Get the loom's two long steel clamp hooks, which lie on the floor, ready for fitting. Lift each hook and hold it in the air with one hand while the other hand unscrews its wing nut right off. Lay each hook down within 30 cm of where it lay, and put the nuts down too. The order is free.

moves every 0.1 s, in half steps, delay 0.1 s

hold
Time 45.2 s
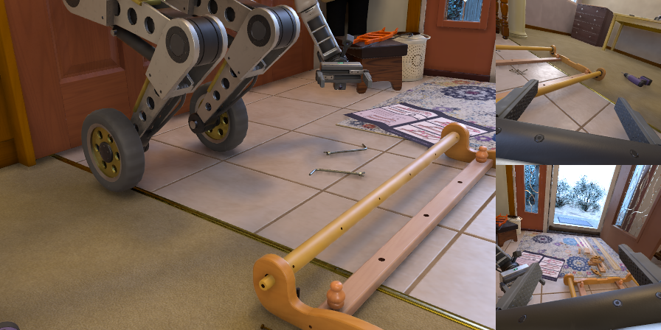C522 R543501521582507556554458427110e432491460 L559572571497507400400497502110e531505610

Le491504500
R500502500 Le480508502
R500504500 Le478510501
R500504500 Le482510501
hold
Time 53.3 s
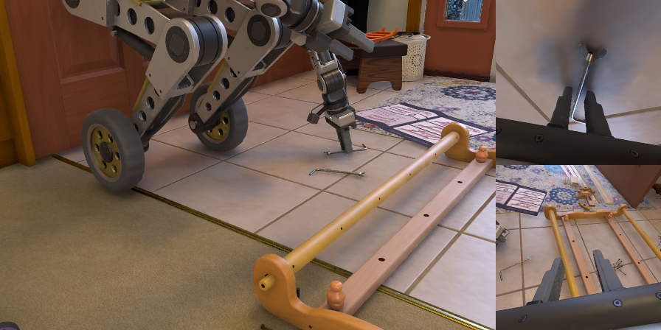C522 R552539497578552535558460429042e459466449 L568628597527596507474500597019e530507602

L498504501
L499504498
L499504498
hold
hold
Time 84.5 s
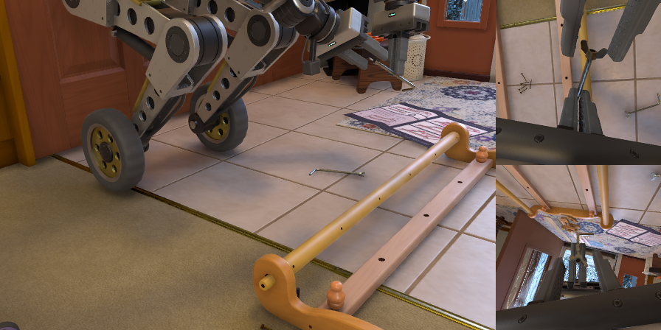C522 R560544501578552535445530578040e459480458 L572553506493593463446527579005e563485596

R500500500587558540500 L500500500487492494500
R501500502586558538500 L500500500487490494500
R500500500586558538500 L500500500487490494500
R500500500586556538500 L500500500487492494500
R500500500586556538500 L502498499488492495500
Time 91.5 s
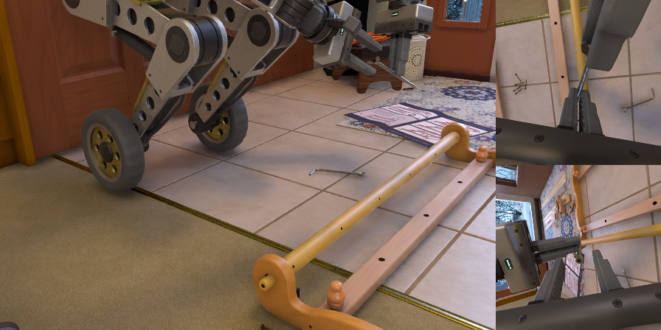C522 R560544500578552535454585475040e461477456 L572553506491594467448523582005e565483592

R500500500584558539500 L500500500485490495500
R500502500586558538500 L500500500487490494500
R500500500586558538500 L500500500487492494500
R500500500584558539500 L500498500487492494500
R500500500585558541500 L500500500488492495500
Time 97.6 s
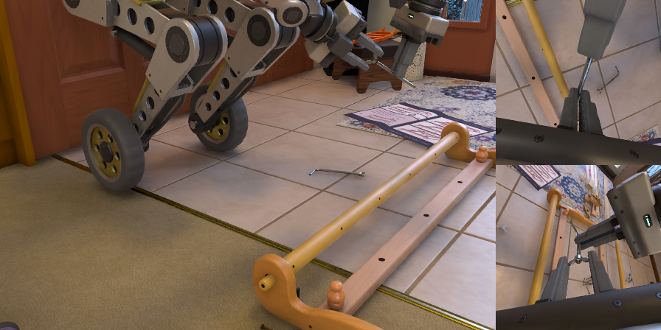C522 R557543499577553534562426474028e470463454 L573554507472596509471482594005e562477564

R443508464484500516500e503442480 L522540536500500488500
R426520450480502521500e492448477 L520550551499502487500
R413534444480502521500e476466474 L513552559499502487500e511514556
R408542444481502520500e465486474 L508552567499502487500
R409544448485500518500e456498475 L503548570499502489500
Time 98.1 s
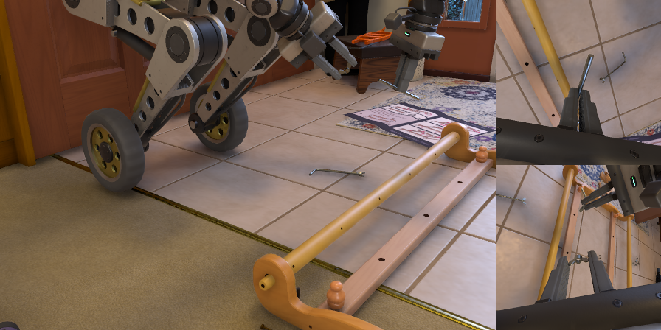C522 R536549486567570523574434485028e466452448 L578567521484598509470486594005e564481576

R410548450487500517500e453508478 L497546571499502489500
R409550453487500517500e452512481 L495544572500502488500
R410552455486500515500e460514486 L490546572501502490500
R409554457486500515500e459518489 L490544572500500491500
R412554458486500515500e456522491 L489544570500500491500
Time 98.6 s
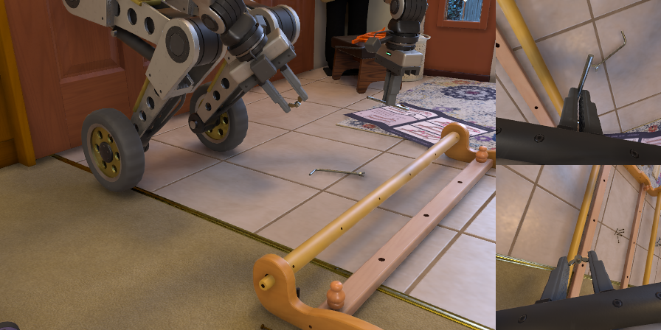C522 R514562475557581514582444492028e453456443 L576578538492599509470489595005e564484592

R410556459488500516500e452526493 L488542571500502491500
R409558462488500516500e454528496 L487542570500502491500
R409558465488500516500e456528500 L487544570500500491500
R411558468487498514500e461530504 L485544571500500491500
R412560470487498514500e467532507 L485544571500502491500
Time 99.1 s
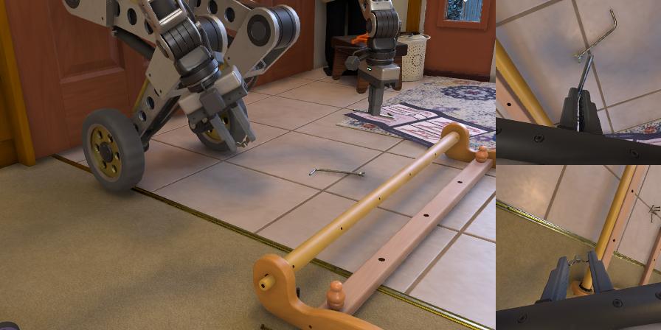C522 R490577465545589505590456498028e441463442 L573590557501600509470492595005e561486605

R410562471488500516500e471534510 L484546569500502491500
R411562472488500516500 L483546567501502490500
R411564477488500516500 L483548567501502490500
R413568480487500517500 L485550566499500489500
R414570482488500519500 L484552564499500489500
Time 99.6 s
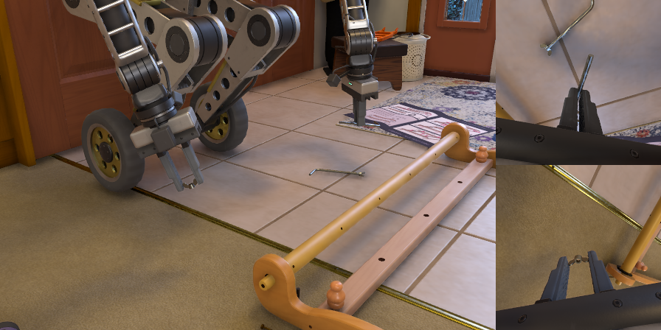C522 R463596457530595493595470503028e435474447 L569604578511599508471495596005e555490612

R417572483488500519500 L483554560500502488500
R421578487486498520500 L486558556500502488500
R426580491487498521500 L488560553499502487500
R440576495487500521500 L490556543500502488500
R455570498488500519500 L492552530500502488500
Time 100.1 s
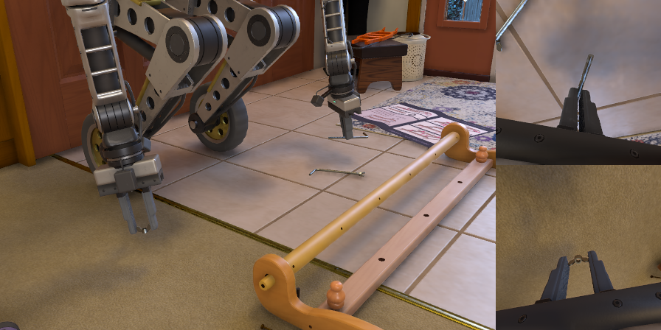C522 R442617454512598482599489507028e435491460 L565620592522597508472499596005e544499611

R470558501490500515500 L496544518500500491500
R482546501493500511500 L497536511501500493500
R493532499 L498524505
R498520501 L499516503
R499508498498500501500
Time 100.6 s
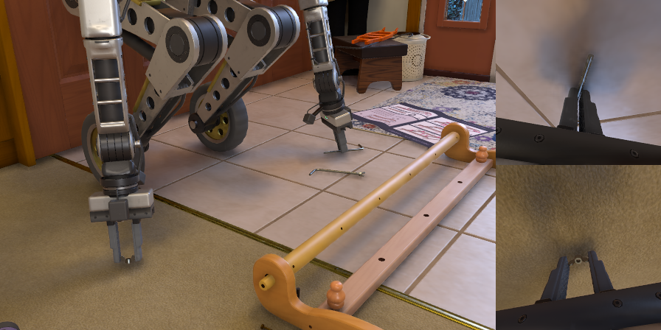C522 R438628455504597477600498507028e435503477 L564628595527596508473500596005e533506601

R500502500500500500512 L500502500500500500513
L500500500
R500500500500500500500
hold
hold
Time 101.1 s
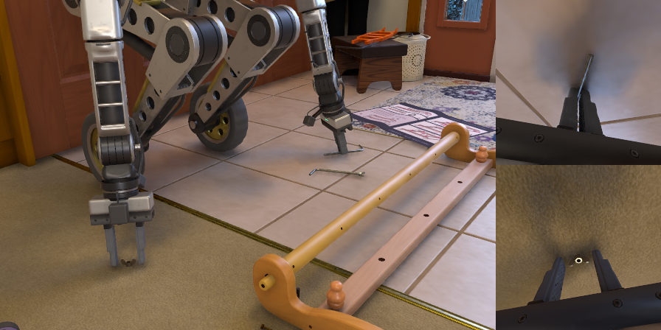C522 R438628455504597477600498507040e435503477 L564629595527596508473500596018e533506600

hold
hold
hold
R499496498 L497490499
R500490496 L497480499500502500500
R504478495501500497500 L499478498503512501500e532478537
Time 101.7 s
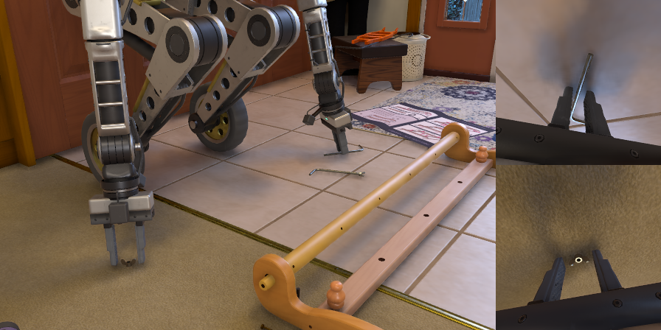C522 R438627454504597477600498507040e435502475 L564627595527596508473500596018e536504605

R508470498502502496500 L498482497505522504500
R512464498503506494500 L498486497507530505500
R517462502506508490500 L498486497507534505509
R523462503508508486500 L499486494507536505500
R526462506510508485500 L498486497509536504508
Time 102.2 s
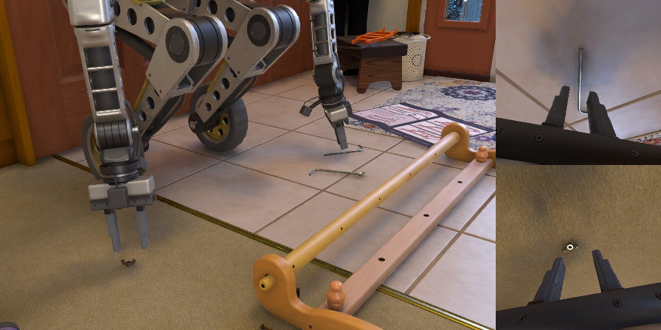C522 R442618454510598480599490502040e433492461 L563622594525597506500493600027e543500610

R531462506509510488500 L498486497509536504500
R533460506509510488500 L499486494507538505509
R537460509508508486500 L500486496507536505500
R537462509509508488500 L499488494507536505508
R540464510509508488500 L499488494509536504500e521486493
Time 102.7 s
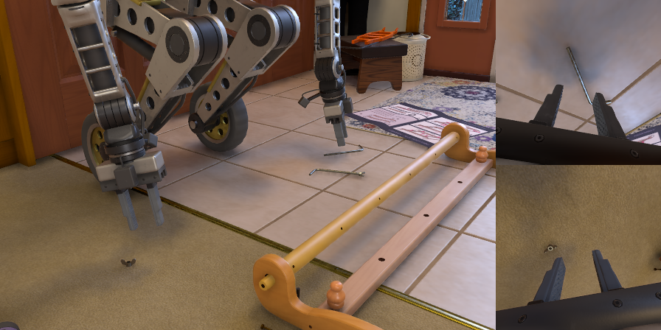C522 R451607456520597487597478492040e429483453 L563619593524597506535486593052e548496611

R539464512509508488500 L498488492507536505508e522486490
R539466512510508490500 L498488492506536503500e521486493
R541466511510506490500 L499488494506536503500e519488494
R542466513508506491500 L498488492507536505500e517488493
R544466512508506491500 L500490491507536505500e516488491
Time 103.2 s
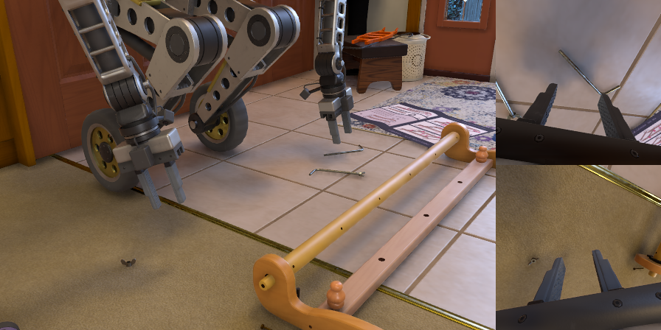C522 R462598459529595494594470484040e428477448 L563615591522598505564482575060e553492609

R544468512508506491500 L499490489506536503500e516490488
R542470513508508491500 L500490491506536503500e516488488
R543470515508508491500 L500490491506538503500
R543470515507506492500 L500490491506538503500
R545470514507506492500 L497492490507536505500
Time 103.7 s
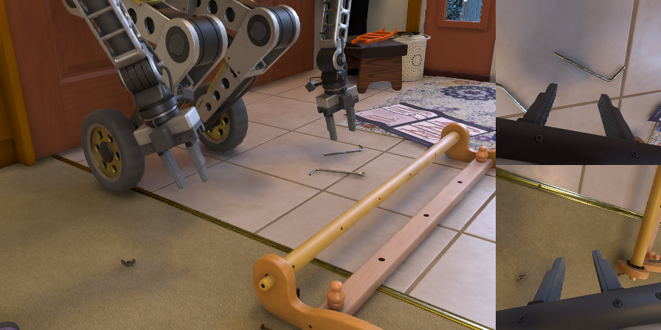C522 R474589463537593498590464475040e429473446 L562613588520598503586481546060e557489606

R543470515509506492500 L500492491507536505500
R545470514509504492500 L499492489506536503500
R546470515509504492500 L499492489506536503500
R544472516509506492500 L498494488506536503500e508494493
R544472516508506493500 L499494487505536504500e504496500
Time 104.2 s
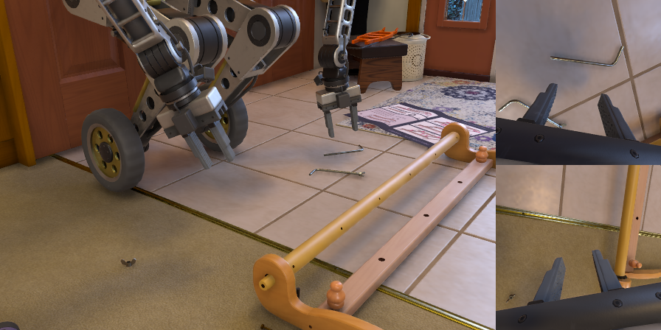C522 R486581467544590504586460467040e432469444 L562611586518598503597482513060e560487602

R544472516508506493500 L499494489505536504500e504494500
R544472516509504492500 L500494488505538502500e503494498
R544472516509504492500 L499494489505538502500e503496498
R546472515509506492500 L498494488505536504500e503496498
R544472516509506492500 L499496487505536504500e504496495
